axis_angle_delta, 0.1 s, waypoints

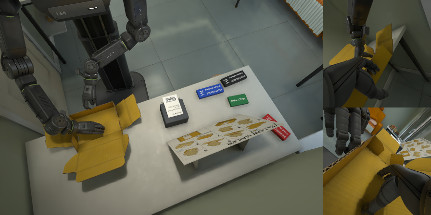R 437 -119 773, 1 2 -100, 2 100 2, 81, tips 16 -8 103, 18 89 104, 5 93 105, -11 90 102, -23 88 86. L 299 -109 798, 19 -8 -98, -90 38 -21, 51, tips 13 -8 105, 20 -71 106, 5 -70 105, -8 -34 56, -18 -33 50. Base. Camera 792 156 1740, -37 9 -92, 23 97 0

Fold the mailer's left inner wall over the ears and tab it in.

right position: 3.9 0.7 -0.6; rotation: -0.67 0.74 0.00 0.2; gripper: 7.2; thumb: -0.4 0.2 0.0; index: 0.0 -0.1 0.0; middle: -0.3 -0.4 0.2; ring: 0.0 0.1 0.0
left position: 3.8 0.7 0.0; rotation: 0.09 -0.15 0.98 0.5; gripper: 5.2; thumb: 0.0 0.0 0.0; index: 0.0 0.0 0.0; middle: 0.0 -0.1 0.0; ring: 0.0 0.0 0.0; little: 0.0 0.1 0.0
base: 0.0 0.0 0.0
